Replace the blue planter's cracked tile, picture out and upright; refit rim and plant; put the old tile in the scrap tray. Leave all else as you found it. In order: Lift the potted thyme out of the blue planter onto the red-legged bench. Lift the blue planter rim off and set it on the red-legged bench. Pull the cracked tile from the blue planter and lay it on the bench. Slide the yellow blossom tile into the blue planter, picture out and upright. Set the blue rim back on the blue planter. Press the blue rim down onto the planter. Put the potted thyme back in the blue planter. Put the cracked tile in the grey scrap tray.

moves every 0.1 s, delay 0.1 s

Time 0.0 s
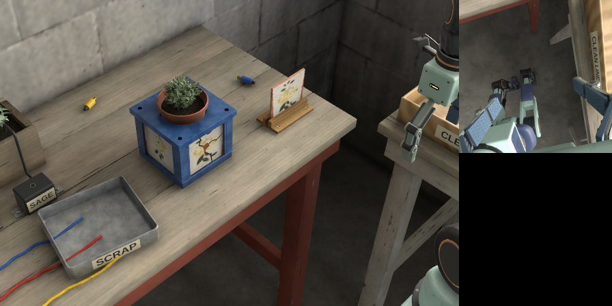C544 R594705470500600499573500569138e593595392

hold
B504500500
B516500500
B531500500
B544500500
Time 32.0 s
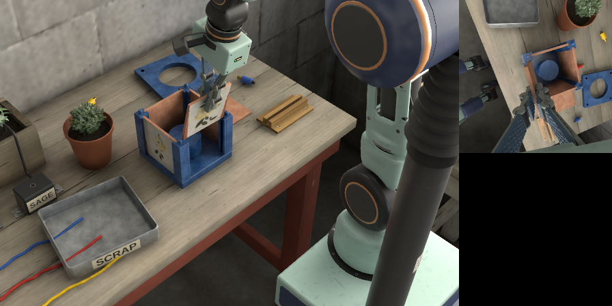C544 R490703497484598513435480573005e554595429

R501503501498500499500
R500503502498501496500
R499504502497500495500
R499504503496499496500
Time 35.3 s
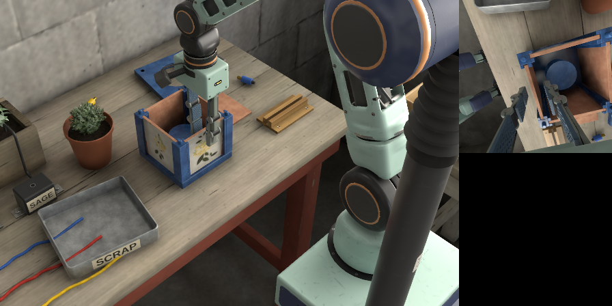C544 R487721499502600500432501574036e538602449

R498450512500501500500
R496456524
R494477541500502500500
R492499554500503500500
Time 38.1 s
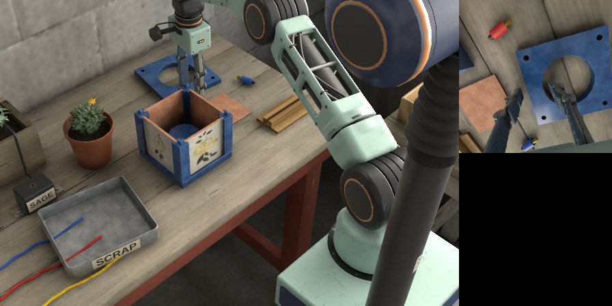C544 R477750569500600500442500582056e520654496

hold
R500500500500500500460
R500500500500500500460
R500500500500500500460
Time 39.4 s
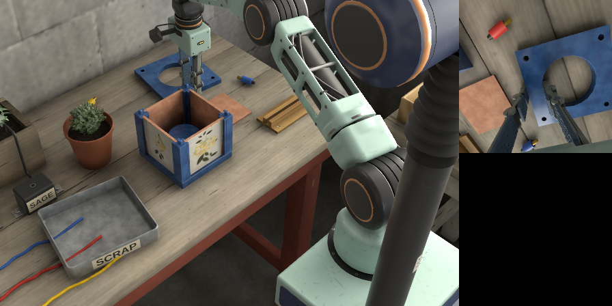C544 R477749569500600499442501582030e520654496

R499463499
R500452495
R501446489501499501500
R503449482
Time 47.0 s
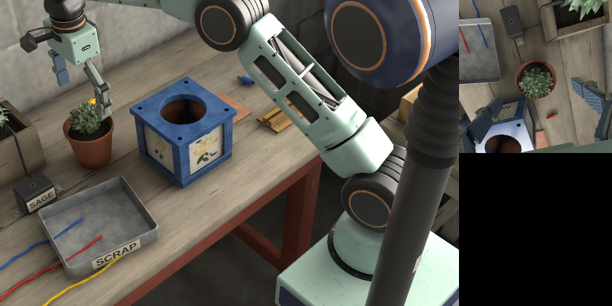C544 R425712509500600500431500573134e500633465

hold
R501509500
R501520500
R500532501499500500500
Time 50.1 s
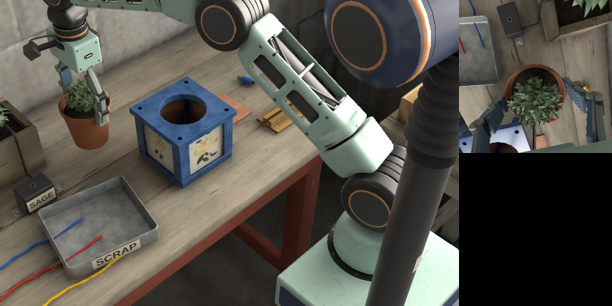C544 R425712509500600500431500573106e501632465

R518453501
R532464502
R543475501
R549488502500501500500
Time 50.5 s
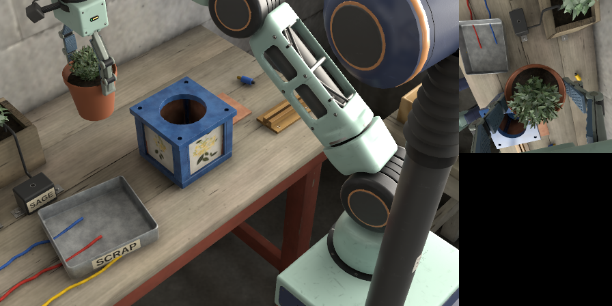C544 R435694509499600500431500573106e512620462

R551497502
R553502503
R552503503
R549503502
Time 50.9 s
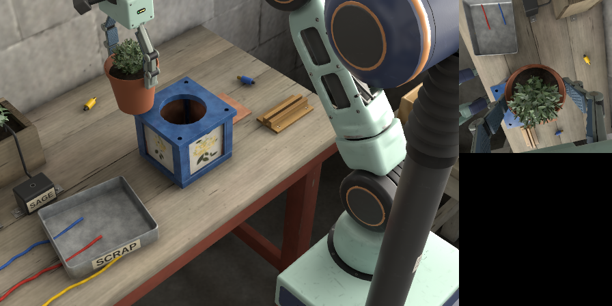C544 R457693510499600500432499573106e528608456

R545503502
R533501501
R522501501
R510500501
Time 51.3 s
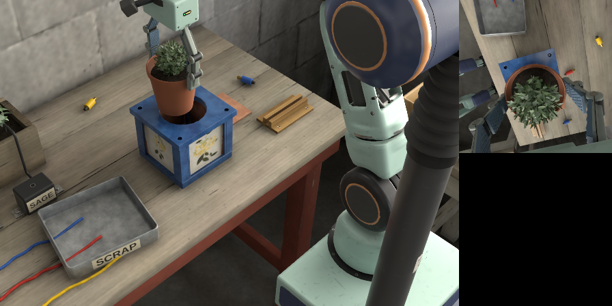C544 R473694511499600500432499573106e536604451

R504499501500501499500
hold
hold
R499507500
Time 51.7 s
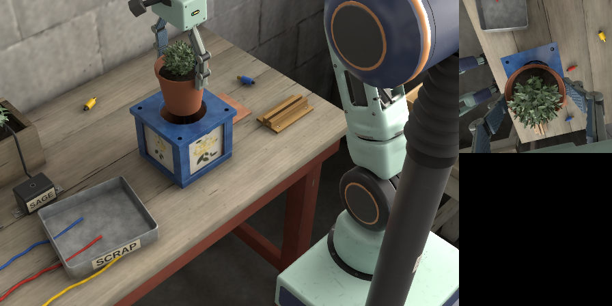C544 R476694511500600500432500574106e537603451

R498516501
R499526501
R499532500
R500535500
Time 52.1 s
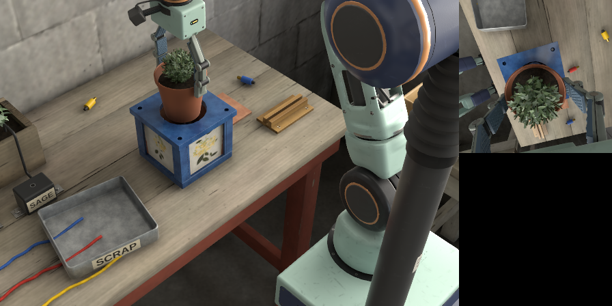C544 R476703511500600500433500574106e535605454

R500531500
R500522500
R500513500
R501508499
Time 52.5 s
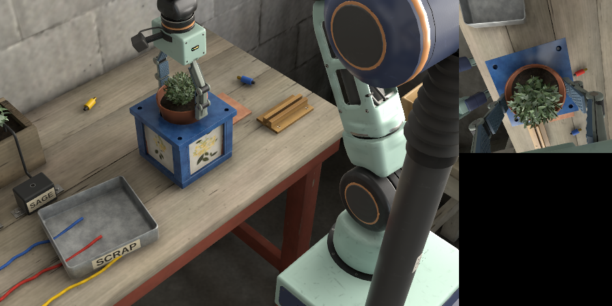C544 R475715511500600500433500574106e533607456

R501506500500499500524
R500503500
R500503500
hold
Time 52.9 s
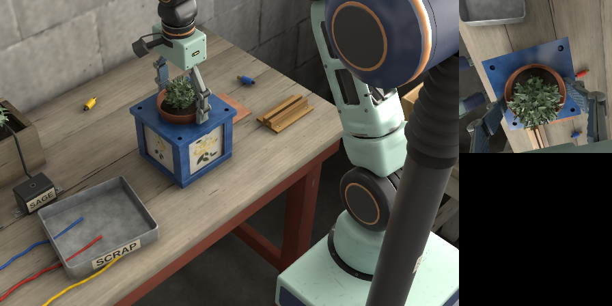C544 R476717511500600500432500573119e532607457

hold
hold
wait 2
R500490500
R500478500
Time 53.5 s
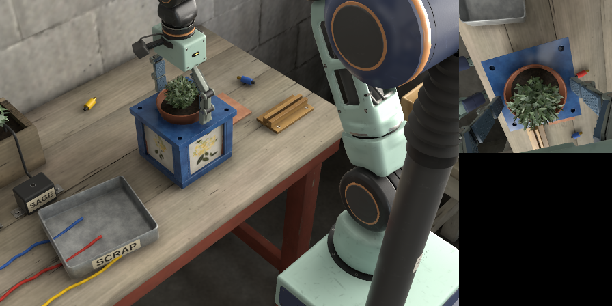C544 R476717511500600500432500573130e533607457

R500462500
R501451501
R504445505
R508448513499500500497
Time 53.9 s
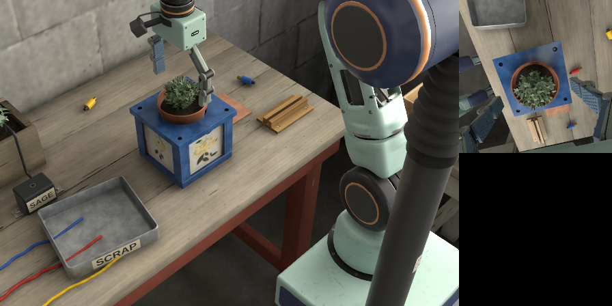C544 R476699512500600500432500573130e537604452

R515477528
R523510543
R525533547500500499500
R524541544
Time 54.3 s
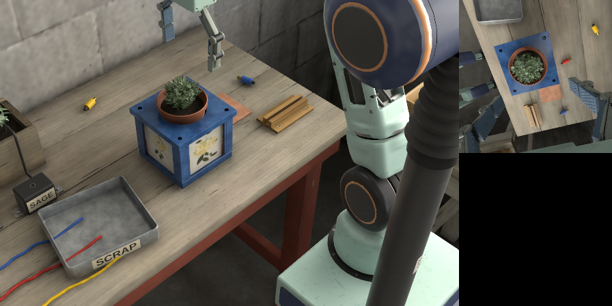C544 R482692522499600499432500573127e538605456

R521546540
R520550536
R517555530e493519526
R512557523
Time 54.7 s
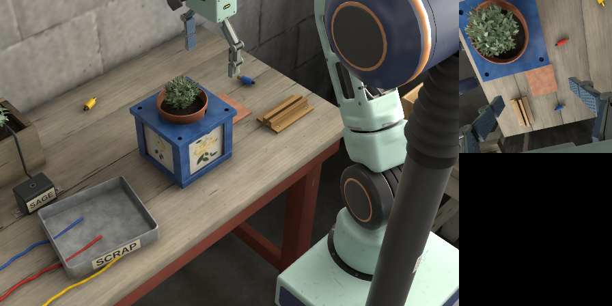C544 R493714541500600499432501573127e535615473

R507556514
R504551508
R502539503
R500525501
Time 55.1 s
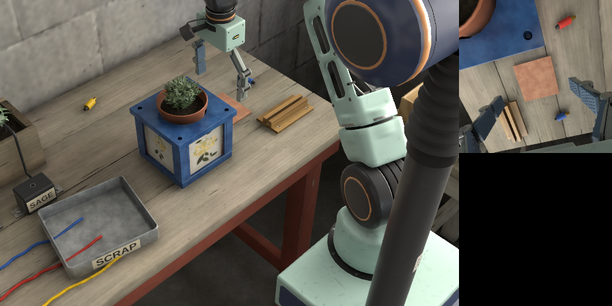C544 R496735547500600499432501573127e533622480

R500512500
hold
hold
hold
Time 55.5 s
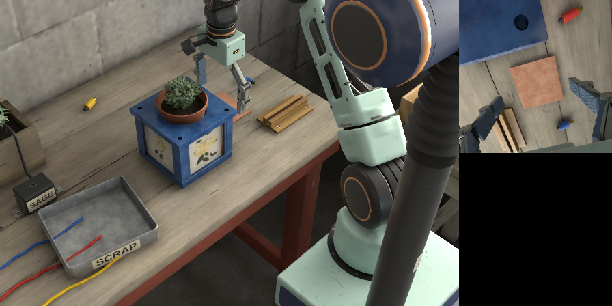C544 R496742547500600500432500573127e532624482

hold
R500500501
R498500507
R496500514
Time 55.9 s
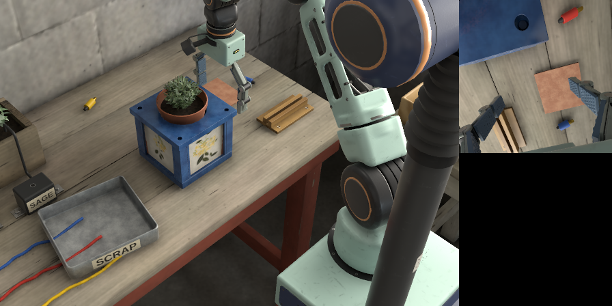C544 R496741547500600500432500573127e532624482

R494500522
R494500526
R495500523501500500500
R496500516
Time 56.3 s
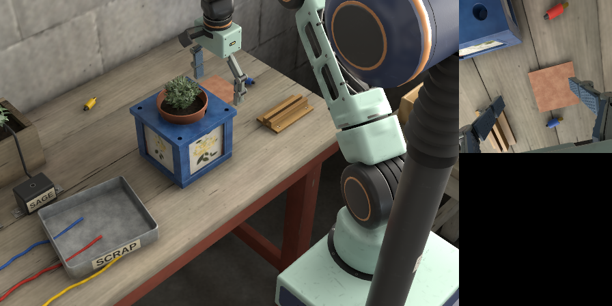C544 R493741557500600499432501573127e530632488

R498499509
hold
hold
hold
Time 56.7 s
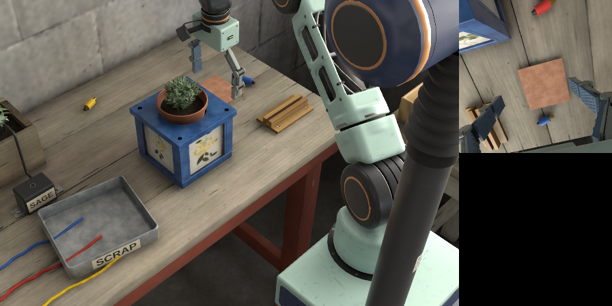C544 R493741560500600500432500573127e530634489

R498500505
R497500511
R497501513
R497501512
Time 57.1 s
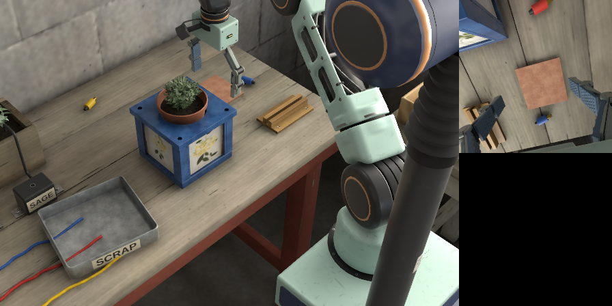C544 R492741563500600500432500573127e529637491

R498500507
hold
hold
hold
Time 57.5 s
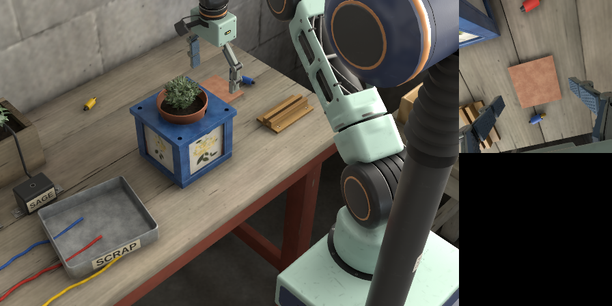C544 R491742566500600500432500573127e529639492

hold
R500509501
R499518501
R499523501
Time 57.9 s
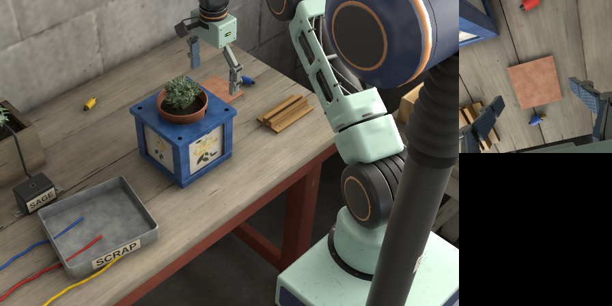C544 R491745566500600500432500573127e528641493

R500522500
R500516500
R500509500
R500504500
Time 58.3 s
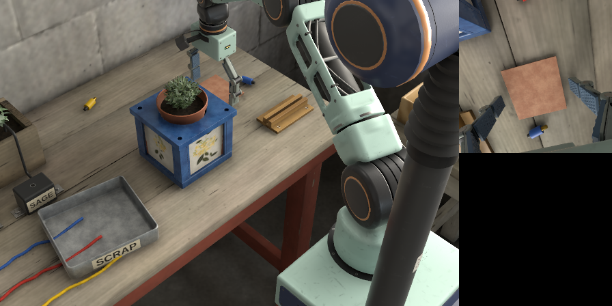C544 R491752566500600500432500573127e528644495

hold
hold
R500499500500500500465
hold
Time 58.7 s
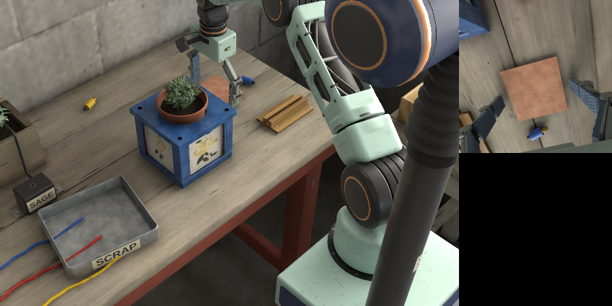C544 R491753566500600500432500573127e528644495

hold
hold
hold
hold
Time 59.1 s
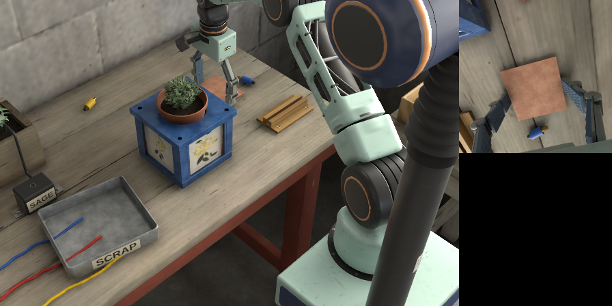C544 R491752566500600500432500573104e528644495

hold
hold
R500491501
R500479500
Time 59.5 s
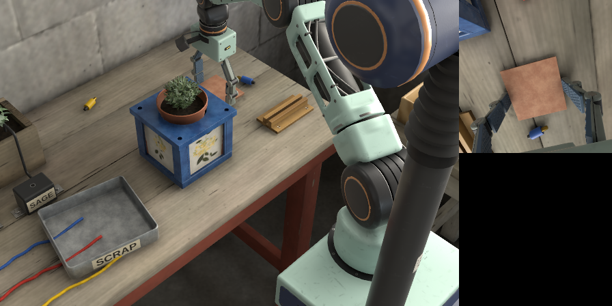C544 R491751566500600500432500573103e528644495

R500463500
R500454500
R500448500
R500446499
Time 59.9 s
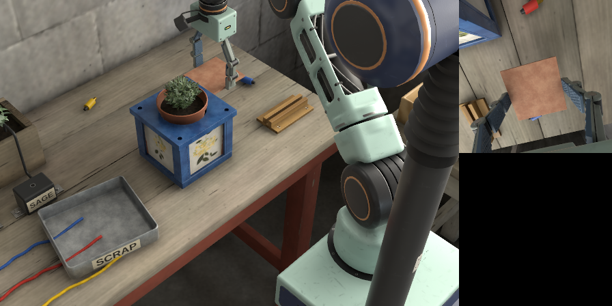C544 R491736566500600501432500573103e529638492

R499445498
R498446496499501500500
R495449490
R491450483500501500500
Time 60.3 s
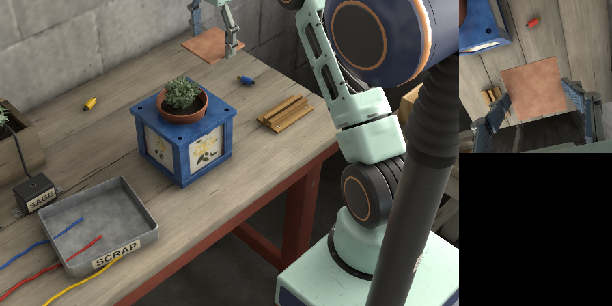C544 R490710564500600500432500574103e531630486

R486456473500501500500
R483465465500502500500
R478476458
R476484454499502500500
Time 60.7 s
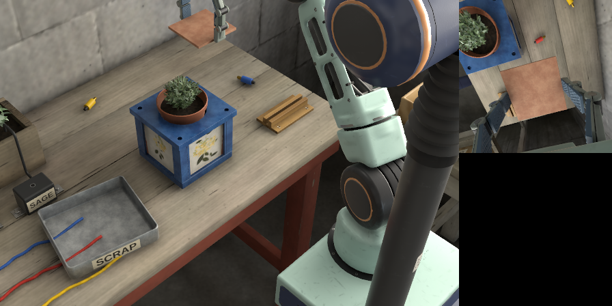C544 R484695552500600501434499575103e531622479

R476492454499503500500
R476497453
R475499452499502500500
R475498452500502500500
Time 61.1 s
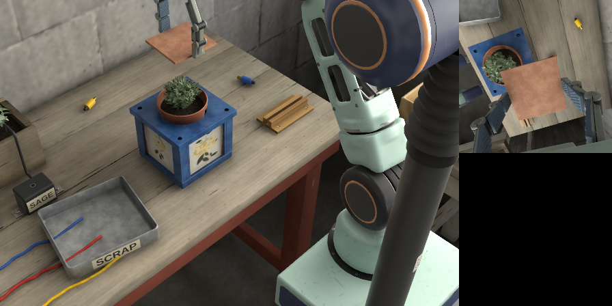C544 R472692529500600500437500578103e530611463

R474499452499502500500
R475498451499503500500
R475499452
R475499452500502500500
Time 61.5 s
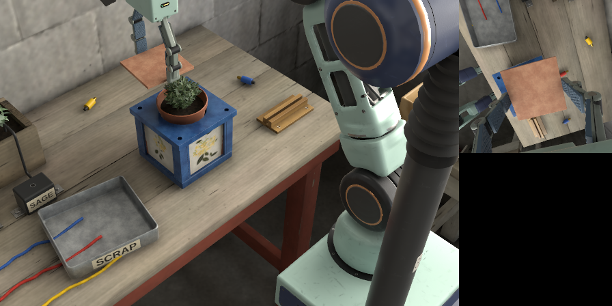C544 R461691509500600500440500580103e529607454

R475499451500503500500
R475499452
R474499452499502501500e492498482
R475500452499502500500
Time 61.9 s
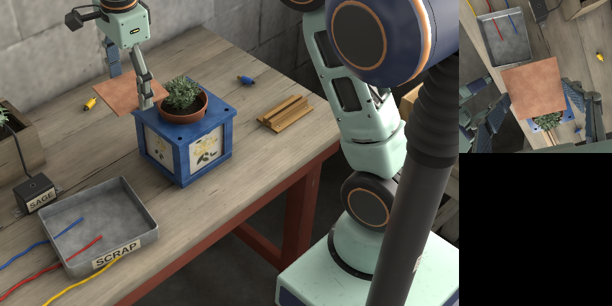C544 R451691490500600501442500582103e527606448

R475505452499502500500
R476511454500502500500
R477521457500502500500
R480529461499502501500
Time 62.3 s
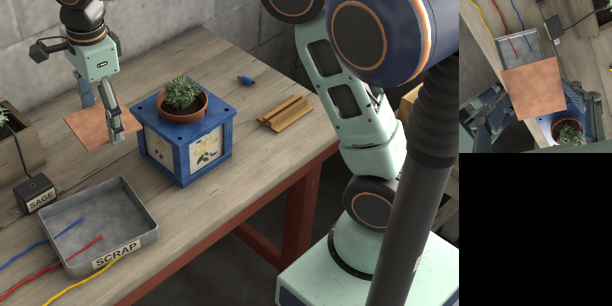C544 R440695470501600501445500584103e522606442

R483539469499502501500
R488545478
R493550487
R496551493
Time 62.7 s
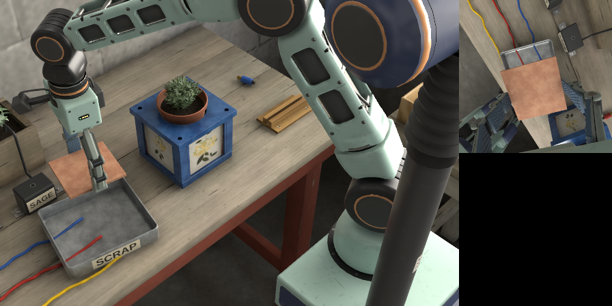C544 R433716457501600500447500585103e513611441

R499550498
R500547500
R500535500
R500524500
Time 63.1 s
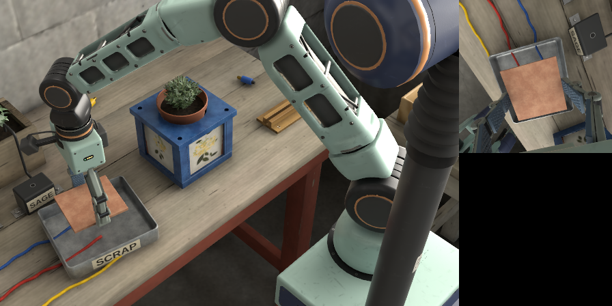C544 R433735457500600500447500585103e506617443

R500511500
hold
R501499500
hold
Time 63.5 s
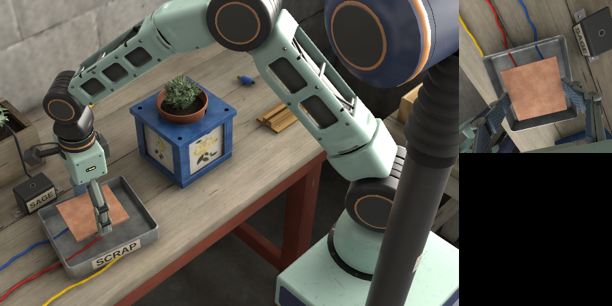C544 R433738457500600500447500585103e504618443

hold
hold
R503506500500501500500
R505514500
R504521500
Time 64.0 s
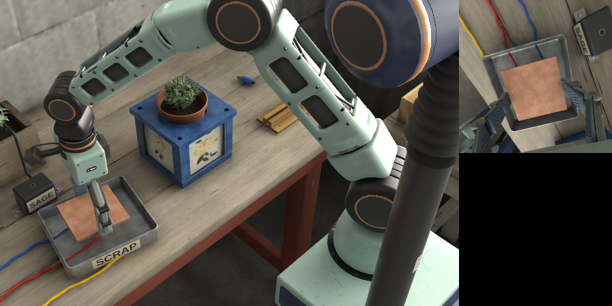C544 R434739457500600500448500585103e504618444

R502524500
R500520500
R500513500
R500508500
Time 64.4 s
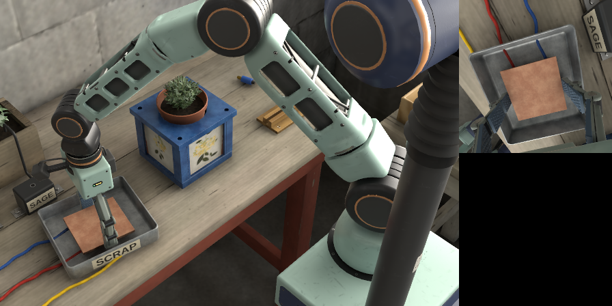C544 R435749457500600500448500585103e500622445

R500506500500500500510
R500503500
hold
hold
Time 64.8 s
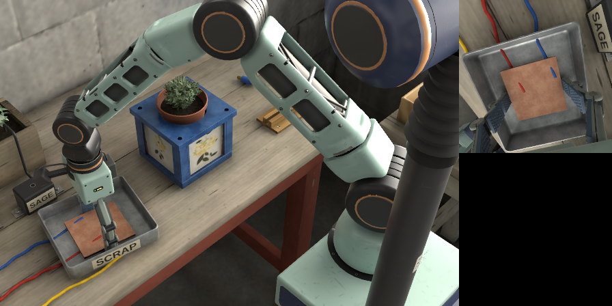C544 R435751457500600500448500585113e500623445

hold
hold
R500492500
R500482500
R500470500
